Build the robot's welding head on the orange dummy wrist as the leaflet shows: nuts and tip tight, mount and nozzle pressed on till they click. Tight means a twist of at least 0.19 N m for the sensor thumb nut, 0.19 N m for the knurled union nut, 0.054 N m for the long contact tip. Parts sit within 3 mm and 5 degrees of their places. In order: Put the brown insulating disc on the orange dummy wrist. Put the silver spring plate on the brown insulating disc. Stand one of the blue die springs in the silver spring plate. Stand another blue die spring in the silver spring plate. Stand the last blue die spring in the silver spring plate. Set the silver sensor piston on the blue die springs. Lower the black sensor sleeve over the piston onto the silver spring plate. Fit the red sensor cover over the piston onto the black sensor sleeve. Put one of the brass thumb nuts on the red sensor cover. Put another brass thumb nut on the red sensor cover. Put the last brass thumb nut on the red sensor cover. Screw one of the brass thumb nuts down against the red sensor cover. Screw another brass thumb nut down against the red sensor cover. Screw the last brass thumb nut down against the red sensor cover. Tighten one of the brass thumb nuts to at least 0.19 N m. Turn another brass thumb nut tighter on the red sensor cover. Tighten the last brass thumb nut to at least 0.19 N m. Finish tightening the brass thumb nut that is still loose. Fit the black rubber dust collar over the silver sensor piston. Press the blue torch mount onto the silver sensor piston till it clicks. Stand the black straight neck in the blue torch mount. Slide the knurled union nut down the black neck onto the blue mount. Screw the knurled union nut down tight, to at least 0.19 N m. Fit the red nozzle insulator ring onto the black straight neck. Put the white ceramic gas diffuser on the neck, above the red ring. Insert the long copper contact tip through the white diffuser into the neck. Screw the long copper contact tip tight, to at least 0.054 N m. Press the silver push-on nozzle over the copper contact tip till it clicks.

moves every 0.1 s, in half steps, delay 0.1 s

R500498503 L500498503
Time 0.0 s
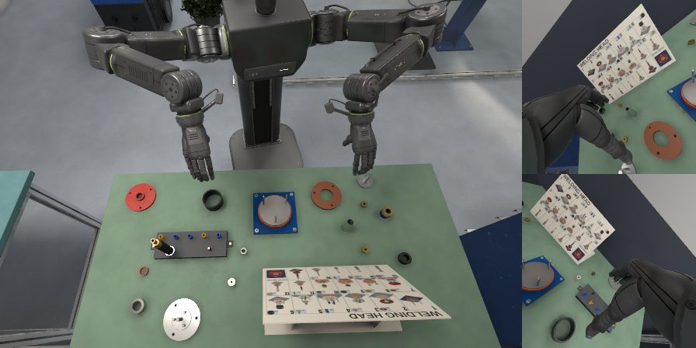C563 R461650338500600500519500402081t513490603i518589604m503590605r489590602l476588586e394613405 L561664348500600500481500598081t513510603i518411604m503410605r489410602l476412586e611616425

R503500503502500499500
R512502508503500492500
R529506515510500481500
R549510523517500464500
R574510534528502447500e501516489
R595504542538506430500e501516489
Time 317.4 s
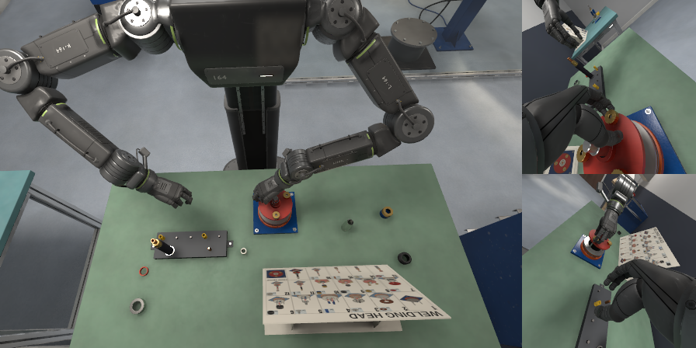C563 R433683325500600500597500476037t512515605i520564605m505564606r491534555l482533550e362603372 L499705336499600499596501530033t513483604i520437605m505438605r492466556l482467550e591634357

L512502514502508499500
L512500514500510500500
Li498519495m502514495
L513500515502510499500
L513502515503510500500i497520495
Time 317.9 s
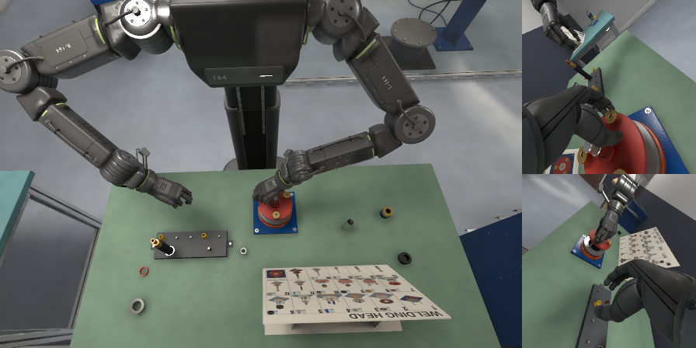C563 R433683325500600500597500476037t512515605i520564605m505564606r491534555l482533550e362603372 L499705335499600499597501526033t513483604i521437605m506439605r492466556l482467550e591633356

L512502516503510500500
L512502516502510499500
L512500516502508499500m500513495
L513500515502510499500
Li498521494
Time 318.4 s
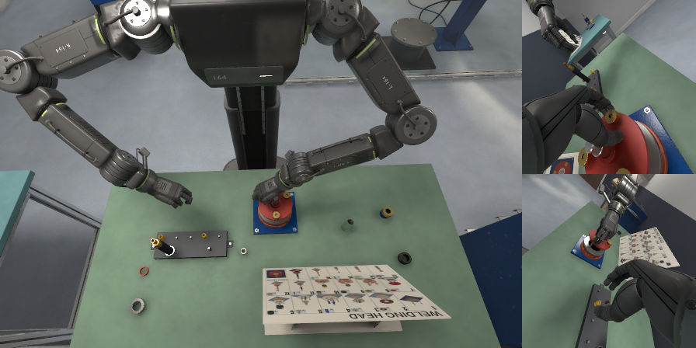C563 R433683325500600500597500476037t512515605i520564605m505564606r491534555l482533550e362603372 L499705335499600499598501521033t513483604i520437606m506439605r492466556l482467550e590631354

L513502515502510499500
L513502515502510499500
L513500515502510499500m501512496
L513500515502510499500i498522494
hold
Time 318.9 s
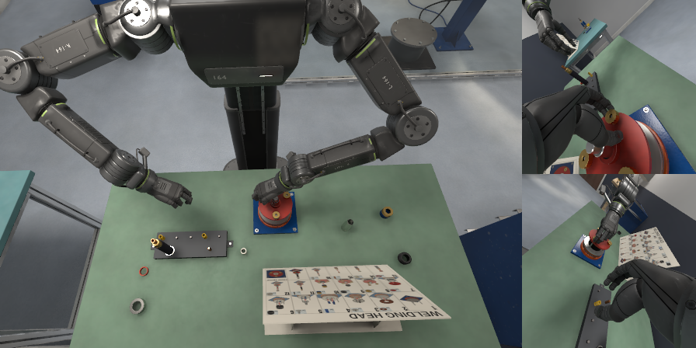C563 R433683325500600500597500476037t512515605i520564605m505564606r491534555l482533550e362603372 L499705335499600499599501516033t513483604i519436606m505439605r492466556l482467550e590630352

L513502515502508499500i498522493
L513502515502510499500m501511496
L514502517502510499500i499523493
L516500515502510499500
L516500515502510499500
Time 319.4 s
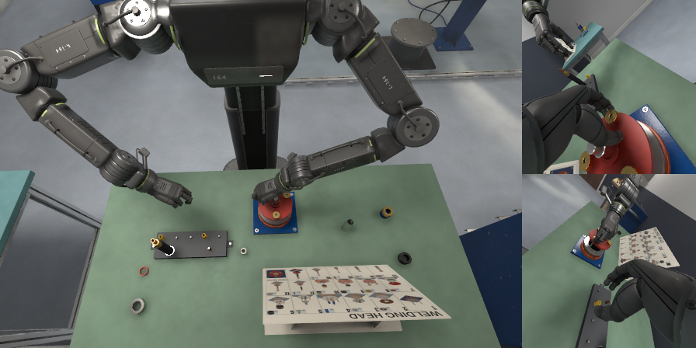C563 R433683325500600500597500476037t512515605i520564605m505564606r491534555l482533550e362603372 L499705335499600499599501512033t513483604i520437605m505439605r492466556l482467550e589629350

L515502514502510499500m501510497
L515502514502510499500
L515502514502510499500i496523493
L515502514502510499500
hold
